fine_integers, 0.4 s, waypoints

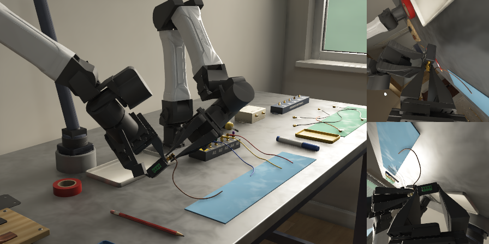R 276 14 70, -5 68 -73, -43 -68 -60, 44. L 260 83 73, 3 -94 -35, 61 30 -73, 14. Camera 920 -606 417, -65 71 -27, 74 67 0
27633,1380,7022,-23550,5143,2662,4448,26017,8262,7307,7237,21899,-14987,1412

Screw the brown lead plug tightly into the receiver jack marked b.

27630,1380,7021,-23550,5142,2662,3448,26109,8332,7138,5273,23534,-14313,1414
